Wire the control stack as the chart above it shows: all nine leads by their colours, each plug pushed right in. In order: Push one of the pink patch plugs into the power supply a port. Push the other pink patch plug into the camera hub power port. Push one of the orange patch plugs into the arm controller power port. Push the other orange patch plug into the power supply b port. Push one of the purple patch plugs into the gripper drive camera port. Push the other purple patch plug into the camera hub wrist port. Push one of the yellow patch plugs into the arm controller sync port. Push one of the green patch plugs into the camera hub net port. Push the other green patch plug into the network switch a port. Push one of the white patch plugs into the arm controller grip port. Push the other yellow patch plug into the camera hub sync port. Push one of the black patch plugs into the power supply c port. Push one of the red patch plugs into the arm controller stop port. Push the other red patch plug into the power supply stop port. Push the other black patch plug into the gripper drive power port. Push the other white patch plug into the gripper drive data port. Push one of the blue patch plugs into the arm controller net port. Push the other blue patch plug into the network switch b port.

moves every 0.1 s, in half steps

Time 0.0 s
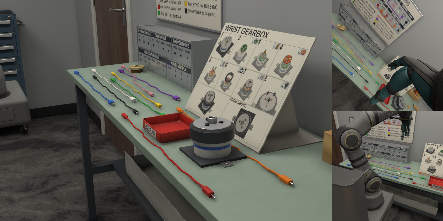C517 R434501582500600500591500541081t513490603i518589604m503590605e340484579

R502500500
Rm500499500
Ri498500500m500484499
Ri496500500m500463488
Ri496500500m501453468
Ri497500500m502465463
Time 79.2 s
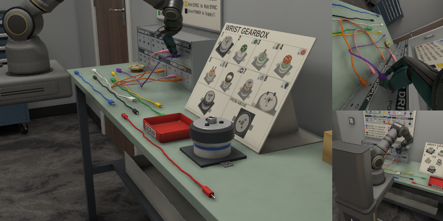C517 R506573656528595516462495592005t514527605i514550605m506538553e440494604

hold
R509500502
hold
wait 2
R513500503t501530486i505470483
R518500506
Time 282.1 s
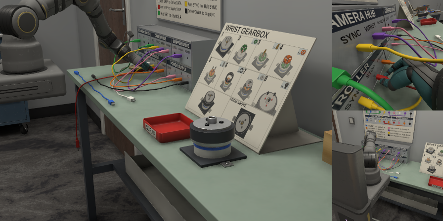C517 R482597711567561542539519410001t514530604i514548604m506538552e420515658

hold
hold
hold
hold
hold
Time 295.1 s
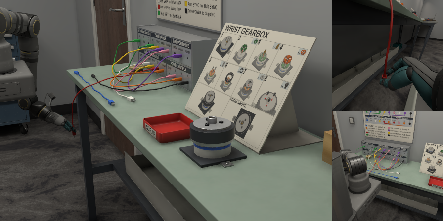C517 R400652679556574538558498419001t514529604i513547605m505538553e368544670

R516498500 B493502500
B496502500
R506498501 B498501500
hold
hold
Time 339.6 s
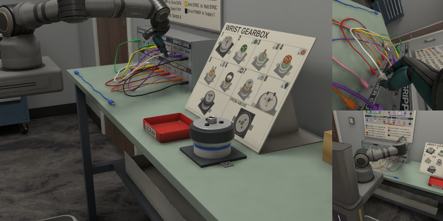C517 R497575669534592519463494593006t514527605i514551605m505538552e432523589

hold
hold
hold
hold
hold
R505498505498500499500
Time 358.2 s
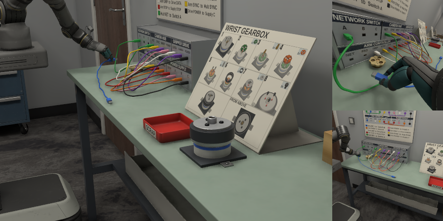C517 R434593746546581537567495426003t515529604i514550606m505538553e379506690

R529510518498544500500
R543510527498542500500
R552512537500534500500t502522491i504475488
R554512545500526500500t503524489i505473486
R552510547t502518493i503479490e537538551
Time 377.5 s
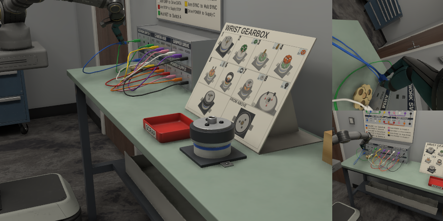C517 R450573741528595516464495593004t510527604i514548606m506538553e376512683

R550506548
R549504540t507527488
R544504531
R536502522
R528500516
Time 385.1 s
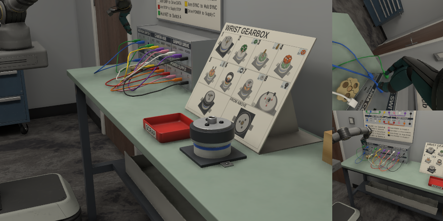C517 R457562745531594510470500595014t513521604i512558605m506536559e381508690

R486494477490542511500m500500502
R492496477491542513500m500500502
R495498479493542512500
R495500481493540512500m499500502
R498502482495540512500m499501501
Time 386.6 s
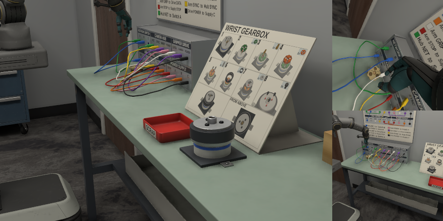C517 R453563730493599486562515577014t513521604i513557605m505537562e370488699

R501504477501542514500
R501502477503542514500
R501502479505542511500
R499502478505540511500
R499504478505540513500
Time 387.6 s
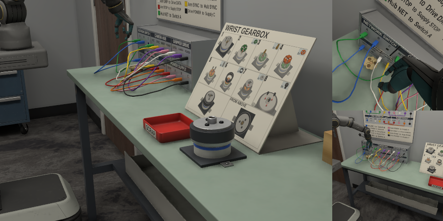C517 R452565720471595509593526525014t513521604i513557605m505537562e369484704

R498502476511542510500
R496502476510540508500e495500495
R496504476512540507500
R496504476512540507500
R498504476512542507500
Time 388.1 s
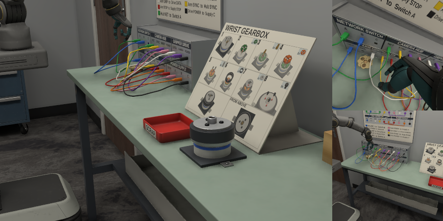C517 R451565715471592527595531496014t513521604i513557605m505537562e368484704

R498502476512542505500
R496504476511542504500
R496502476511540504500
R494504477513542503500
R496504476513540503500
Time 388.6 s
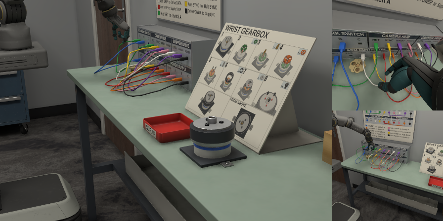C517 R450566710480587545588536469014t513521604i513557605m505537562e366482704

R495504481511532502500
R499500486508522500500
R498500492504512501500
hold
hold
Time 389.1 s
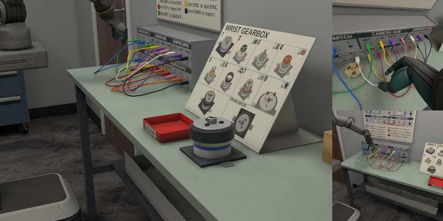C517 R450566707486585551583539459014t513521604i513557605m505537562e365481704

hold
hold
hold
hold
hold
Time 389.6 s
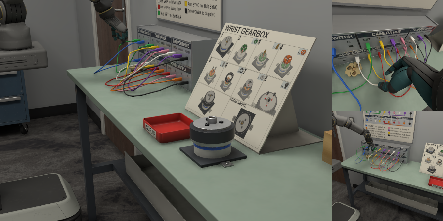C517 R450566707486585551583538459014t513521604i513557605m505537562e365481704

hold
hold
hold
hold
hold
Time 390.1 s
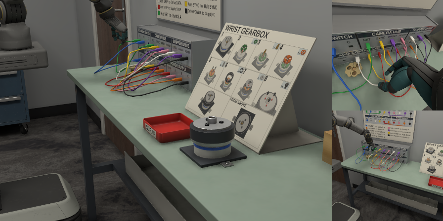C517 R450566707486585551583538459014t513521604i513557605m505537562e365481704

done
